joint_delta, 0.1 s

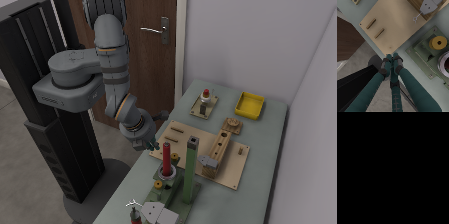R joints -37 92 40 123 21 41 0, 400 -58 99, 13 36 -92, 99 -12 9, 8. Torso joints 796. Base. Camera 654 -574 805, -26 68 -68, 93 36 0

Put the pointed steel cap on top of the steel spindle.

R533533466495510604345499 B500500500
